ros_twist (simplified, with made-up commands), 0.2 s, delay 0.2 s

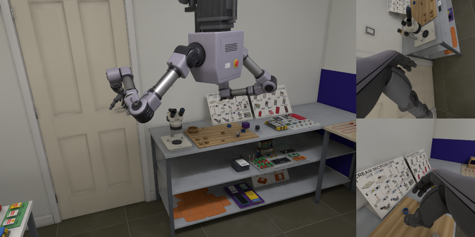R 245 -502 1098, 52 -28 -81, -31 -94 12, 52, tips 15 13 125, 23 80 125, 5 81 125, -11 40 66, -27 38 59. L 451 359 1213, 34 25 -91, -12 97 22, 96, tips 15 12 123, 26 -106 124, 5 -106 125, -16 -106 122, -40 -102 103. Base. Camera -786 1240 1639, 62 -71 -33, -76 -65 -5

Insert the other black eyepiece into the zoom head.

right_twist: {linear: {x: -0.136, y: -0.161, z: -0.172}, angular: {x: 0.21, y: 0.44, z: 0.05}}
right_gripper: {position: 0.052}
right_thumb: {thumb_x: 0.000, thumb_y: 0.000, thumb_z: 0.000}
right_index: {index_x: 0.000, index_y: 0.000, index_z: 0.000}
right_middle: {middle_x: 0.000, middle_y: 0.000, middle_z: 0.000}
right_ring: {ring_x: 0.000, ring_y: 0.000, ring_z: 0.000}
right_little: {little_x: 0.000, little_y: 0.000, little_z: 0.000}
left_twist: {linear: {x: 0.000, y: 0.000, z: 0.000}, angular: {x: 0.00, y: 0.00, z: 0.00}}
left_gripper: {position: 0.096}
left_thumb: {thumb_x: 0.000, thumb_y: 0.000, thumb_z: 0.000}
left_index: {index_x: 0.000, index_y: 0.000, index_z: 0.000}
left_middle: {middle_x: 0.000, middle_y: 0.000, middle_z: 0.000}
left_ring: {ring_x: 0.000, ring_y: 0.000, ring_z: 0.000}
left_little: {little_x: 0.000, little_y: 0.000, little_z: 0.000}
cmd_vel: {linear: {x: 0.000, y: 0.000}, angular: {z: 0.00}}
